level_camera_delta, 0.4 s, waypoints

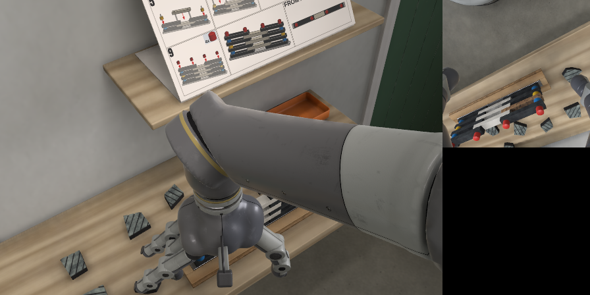R -29 615 341, 0 100 0, -100 0 0, 135, tips 0 -81 176, 30 124 157, 0 78 178, -30 122 160. Base. Camera 847, -4 72 70, 100 6 0

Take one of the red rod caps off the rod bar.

R491526535501531502473t500511500i500500500m500482500r500503498 B500500500
